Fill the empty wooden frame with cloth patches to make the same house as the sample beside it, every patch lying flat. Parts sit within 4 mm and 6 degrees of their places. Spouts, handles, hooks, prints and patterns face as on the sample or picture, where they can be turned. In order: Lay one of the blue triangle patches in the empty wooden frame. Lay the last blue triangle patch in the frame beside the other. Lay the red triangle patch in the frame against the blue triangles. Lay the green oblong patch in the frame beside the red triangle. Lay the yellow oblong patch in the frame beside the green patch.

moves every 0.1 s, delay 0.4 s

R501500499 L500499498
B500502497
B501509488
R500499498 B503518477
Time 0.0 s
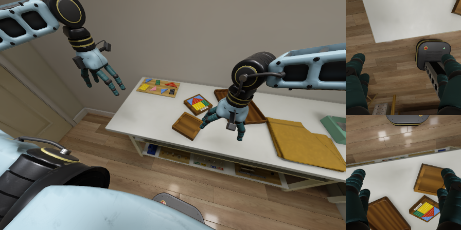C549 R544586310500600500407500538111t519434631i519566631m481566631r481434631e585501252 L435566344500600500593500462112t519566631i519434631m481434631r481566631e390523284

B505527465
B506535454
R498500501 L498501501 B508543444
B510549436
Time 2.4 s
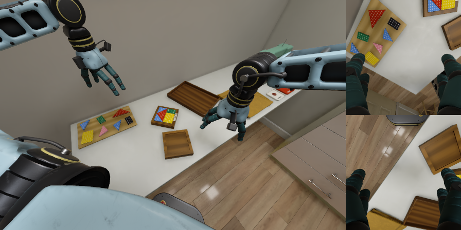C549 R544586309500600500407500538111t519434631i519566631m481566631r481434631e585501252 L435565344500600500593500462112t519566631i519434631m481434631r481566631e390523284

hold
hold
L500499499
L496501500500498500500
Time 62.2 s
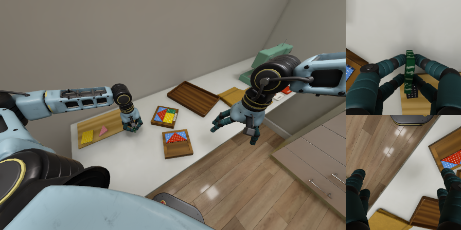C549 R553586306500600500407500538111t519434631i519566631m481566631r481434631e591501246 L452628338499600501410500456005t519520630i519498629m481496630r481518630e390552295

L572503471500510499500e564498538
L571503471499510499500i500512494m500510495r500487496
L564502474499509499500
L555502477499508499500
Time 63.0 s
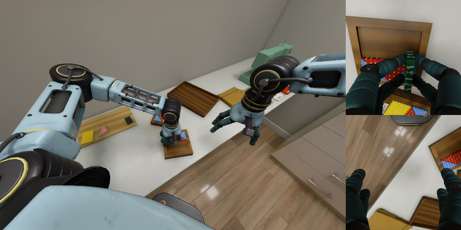C549 R553587306500600500407500538111t519434631i519566631m481566631r481434631e591501246 L500630320499600500402499479005t519520630i519498629m481496630r481518630e427549323

hold
Li500512492
hold
hold
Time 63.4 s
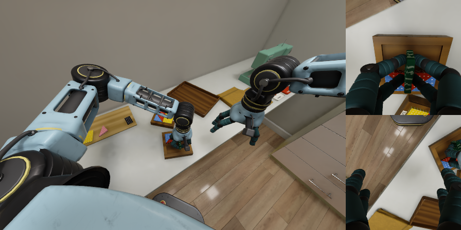C549 R553587306500600500407500538111t519434631i519566631m481566631r481434631e591501246 L510631316500600500401500484005t519520630i519498629m481496630r481518630e438551326

hold
L499500499
hold
hold
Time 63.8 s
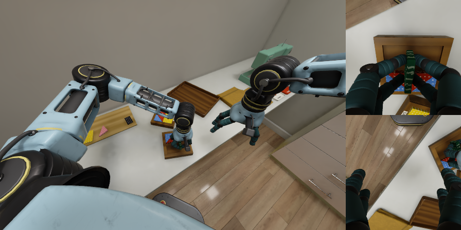C549 R553587306500600500407500538111t519434631i519566631m481566631r481434631e591501246 L510631316500600500401500484005t519520630i519499629m481496630r481518630e439551326

L499504500500498500500
L499508501500496500500
L499512501500495500500
L500514501500496500500e504503501
Re500502501 L500515500e505504500
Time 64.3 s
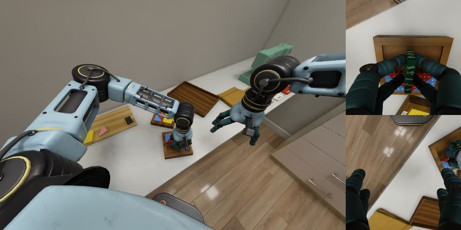C549 R553587306500600500407500538111t519434631i519566631m481566631r481434631e591501246 L510631316500600500401500484005t519520630i519499628m481496630r481518630e438551326

L500513499
L500508499
hold
hold
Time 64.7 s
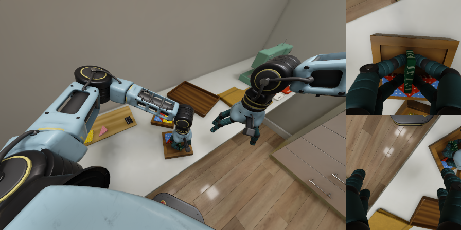C549 R553586306500600500407500538111t519434631i519566631m481566631r481434631e591500246 L510634317500600500402500479005t519520630i519499628m481496630r481518630e439552326

hold
Lt500496499i500506497m500505498r500494498
Lt501500500i500499500m500501500r500501500
Lt500502500i500498500m500498500r500502500
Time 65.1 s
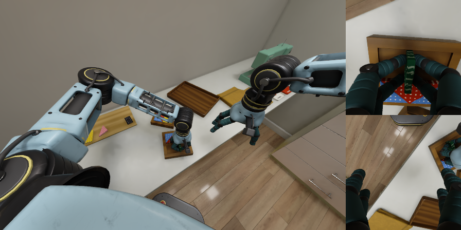C549 R553586306500600500407500538111t519434631i519566631m481566631r481434631e591501246 L510638317500600500402500479005t519520630i519499628m481496630r481518630e440553326

Lt500504500i500496500m500496500r500504500
Lt500511500i500483501m500482500r500510500
Lt500512500i500476501m500475500r500512500
Lt500506501i500479502m500480501r500506501
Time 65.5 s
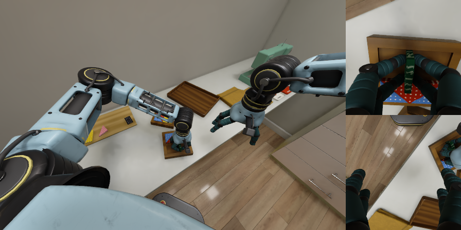C549 R553586306500600500407500538111t519434631i519566631m481566631r481434631e591501246 L510638317500600500402500479008t519521630i519497629m481496630r481520631e440553326

Lt500499501r500502500
hold
Li500497500
L502497499501502497500
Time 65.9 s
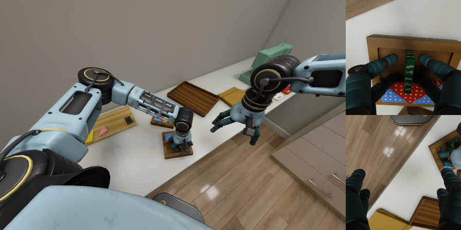C549 R553586306500600500407500538111t519434631i519566631m481566631r481434631e591501246 L510638317500600500402500479036t519532630i519480630m481478631r481529631e440554326

L505494499502505493500
L508491500502506491500
L508491500501504493500
L508492501
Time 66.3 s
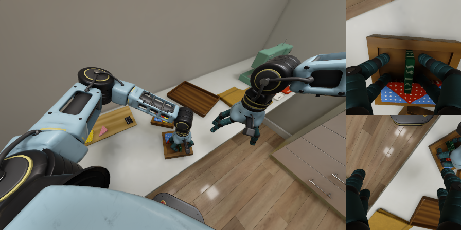C549 R553586306500600500407500538111t519434631i519566631m481566631r481434631e591501246 L510638317500600500402500479042t519529631i519471631m481471631r481529631e440553326

L509495500
L506498499500500499500
L497502499501500498500
L492504498501500497500
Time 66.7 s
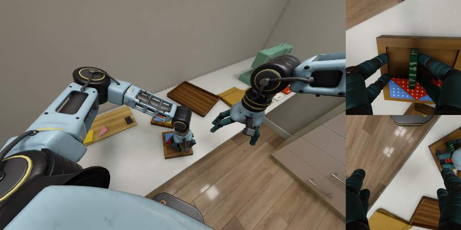C549 R553586306500600500407500538111t519434631i519566631m481566631r481434631e591501246 L513635317509600502402509484042t519529631i519471631m481471631r481529631e437553326

L493506498501500496500
L499505499
L504503500
L507501500
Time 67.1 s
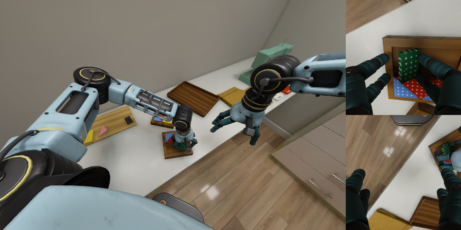C549 R553586306500600500407500538111t519434631i519566631m481566631r481434631e590501246 L514635317511599502402511484043t519529631i519470631m481471631r481529631e438553326

L508500500
L507500500
L505500500
hold
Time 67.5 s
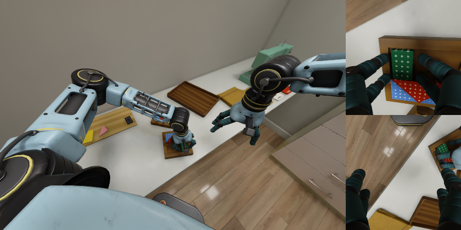C549 R553586306500600500407500538111t519434631i519566631m481566631r481434631e591501246 L514637317514599502402514485042t519529631i519470631m481471631r481529631e436554325

hold
hold
L499491499
L496481499
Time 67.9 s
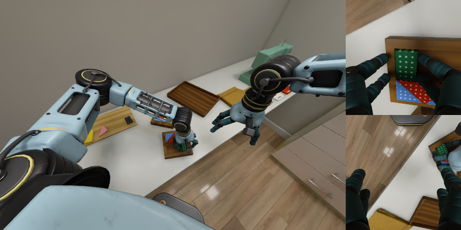C549 R553586306500600500407500538111t519434631i519566631m481566631r481434631e591501246 L516637318514599502402514485043t519529631i519470631m481471631r481529631e438554326

L486470500
L473467501500499500500t500504500i500496500m500496500r500504500
L453475504500498501500e452484487
L436486506499497502500m500496500
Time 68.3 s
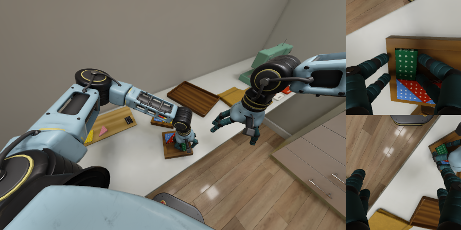C549 R553586306500600500407500538111t519434631i519566631m481566631r481434631e591501246 L516635318514599502402514485042t519529631i519470631m481471631r481529631e438554326

L426495507499497503500
L422499507499497503500
L422500507499497503500
L421501507499497503500
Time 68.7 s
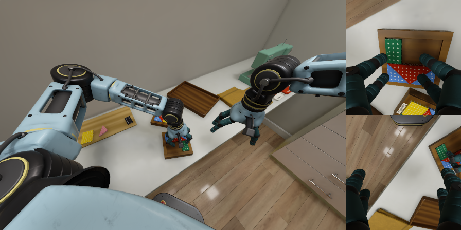C549 R553587306500600500407500538111t519434631i519566631m481566631r481434631e591501246 L505626319514599503402514483048t519533631i519468631m481468631r481532631e427550323

L421501507499496504500
L421500507500496504500e455512433
L422500507500496504500e465514432
L422500507500497504500
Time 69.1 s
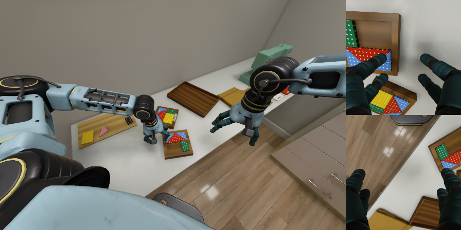C549 R553587306500600500407500538111t519434631i519566631m481566631r481434631e591501246 L478626322511599502403512480050t519533631i519467631m481467631r481533631e402550310

L422500507499497503500
L421500507499497504500
L421500508499496504500e493507455
L421500507499496504500e497507464
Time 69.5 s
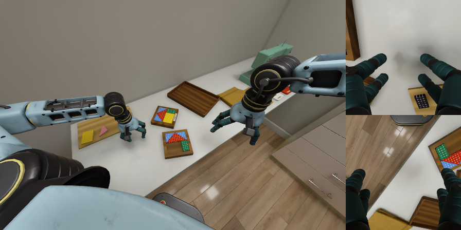C549 R553586306500600500407500538111t519434631i519566631m481566631r481434631e591501246 L450625325508600502404509475050t519533631i519467631m481467631r481533631e385553286

L421499508499496503500e498505470
L421500507499497503500e500503481
L422500507500497504500
L425504507500497504500
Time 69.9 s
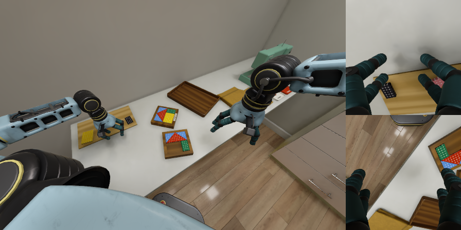C549 R553586306500600500407500538111t519434631i519566631m481566631r481434631e591501246 L423625328506600501404506471050t519533631i519467631m481467631r481533631e379556266

L439515505
L456526503500498503500
L475530501e500502509
L488526500500499502500e500503508
